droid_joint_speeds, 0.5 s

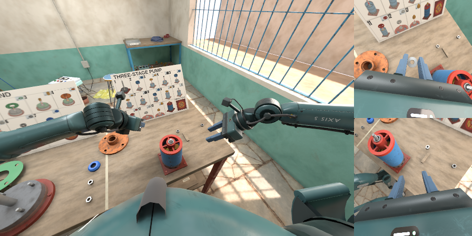R joints 109 76 -124 128 -85 36 -19, 397 -194 150, 29 56 -77, 89 -45 1, 46. L joints 71 46 -80 122 -134 68 53, 490 100 159, 58 -27 -77, -43 -90 -1, 27. Torso joints 397. Base. Camera 111 -12 530, 72 -11 -68, -15 -99 0

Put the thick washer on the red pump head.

[0.00, 0.00, 0.00, 0.00, 0.00, 0.00, 0.00, 0.58, 0.13, -0.41, -0.02, 0.25, 0.06, 0.26, 0.11, 0.84, -0.001, 0.000, 0.000, 0.000]
